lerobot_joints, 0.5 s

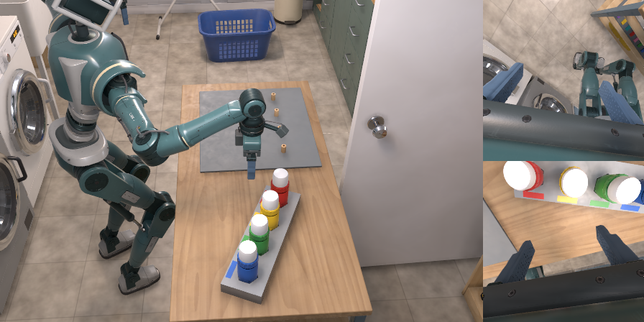R joints 85 102 -60 79 -95 116 9, 243 -666 1061, -2 -1 -100, -55 -83 2, 90. L joints 132 87 -99 126 -68 115 -137, 286 366 1077, 1 0 -100, 0 -100 0, 110. Torso joints 355. Base. Camera -344 -1505 2017, 40 61 -68, 83 -55 0
{"right_j1.pos": 85.1, "right_j2.pos": 101.7, "right_j3.pos": -60.0, "right_j4.pos": 78.8, "right_j5.pos": -95.3, "right_j6.pos": 115.6, "right_j7.pos": 9.5, "right_grip.pos": 82, "left_j1.pos": 132.1, "left_j2.pos": 87.4, "left_j3.pos": -98.9, "left_j4.pos": 126.0, "left_j5.pos": -67.8, "left_j6.pos": 114.8, "left_j7.pos": -136.6, "left_grip.pos": 100, "t1.pos": 355.2, "forward.pos": 0.0, "left.pos": 0.0, "turn_left.pos": 0.0}

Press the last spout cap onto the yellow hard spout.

{"done": true}
